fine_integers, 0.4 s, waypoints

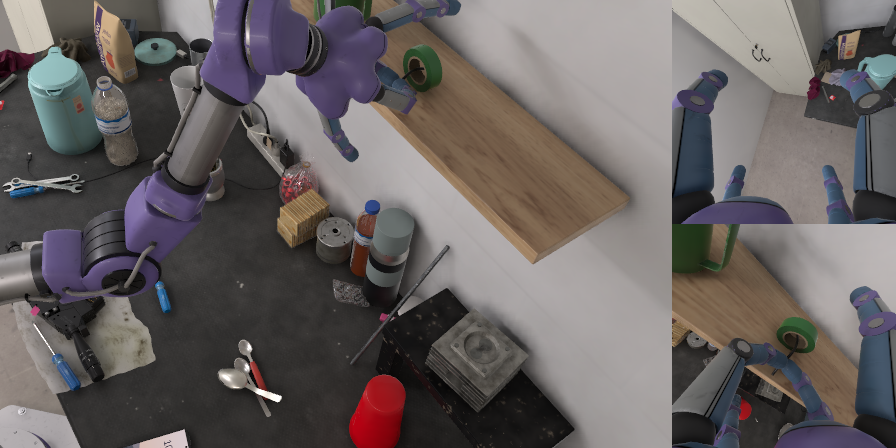R 705 -670 682, 77 -26 -58, -30 -95 2, 0, tips 0 -7 164, 121 0 174, 1 8 164, -121 0 175. L 319 555 712, 59 34 -73, 58 -81 10, 195, tips 0 110 179, 110 0 179, 0 -110 179, -110 0 179. Camera 69 -1024 1268, 52 35 -78, 63 -77 7
70518,-66950,68172,26317,-3909,13501,0,0,-698,16439,12079,3,17426,55,835,16447,-12121,6,17468,31888,55477,71157,-26535,-9071,-10854,19540,0,10979,17881,10987,3,17877,1,-10985,17878,-10986,3,17877

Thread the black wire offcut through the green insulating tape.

72730,-67448,68258,27078,-4008,12081,0,0,-188,16048,12156,3,17421,11,95,15931,-12131,6,17466,31900,55480,71153,-26555,-9071,-10859,19540,0,10979,17881,10987,3,17877,1,-10987,17877,-10986,3,17877
